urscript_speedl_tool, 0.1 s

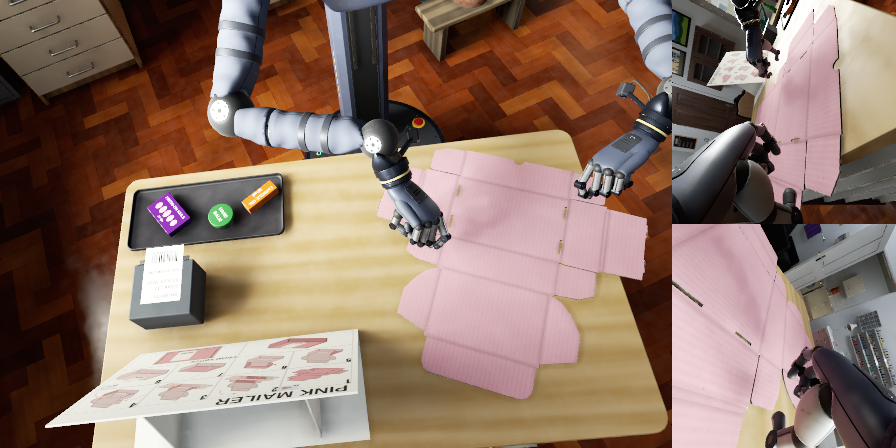R 63 919 410, -16 89 -42, 82 -12 -56, 29, tips 16 17 107, 16 77 108, 6 44 74, -10 40 66, -21 39 59. L 427 908 486, 1 89 -46, 94 15 31, 30, tips 16 -16 107, 16 -77 108, 6 -44 74, -10 -40 66, -21 -39 60. Camera 943, -9 89 44, 99 10 0

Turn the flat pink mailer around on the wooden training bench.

speedl(in_tool([0.033, -0.012, 0.076, -0.02, -0.09, 0.11]), a=5) # right
rq_move(178) # right
set_thumb([0.000, 0.000, 0.000]) # right
set_index([0.000, 0.000, 0.000]) # right
set_middle([0.000, 0.000, 0.000]) # right
set_ring([0.000, 0.000, 0.000]) # right
set_little([0.000, 0.000, 0.000]) # right
speedl(in_tool([0.039, 0.023, 0.088, 0.01, 0.02, 0.09]), a=5) # left
rq_move(177) # left
set_thumb([0.000, 0.000, 0.000]) # left
set_index([0.000, 0.000, 0.000]) # left
set_middle([0.000, 0.000, 0.000]) # left
set_ring([0.000, 0.000, 0.000]) # left
set_little([0.000, 0.000, 0.000]) # left
